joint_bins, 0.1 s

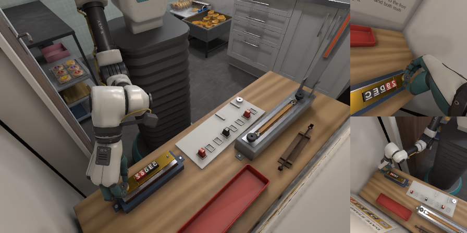R joints 26 6 89 -15 -84 34, 555 -329 78, 0 1 -100, 79 -61 -1, 19, tips 15 30 124, 24 65 125, 6 64 125, -9 41 57, -21 40 52. Torso joints 396. Base. Camera 819 -277 551, -62 28 -73, 48 88 -8

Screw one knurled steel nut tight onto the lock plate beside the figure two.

139 122 108 107 114 167 11 128 128 128 128 128 128 128 128 128 128 128 128 128 128 128 128 128 128 128
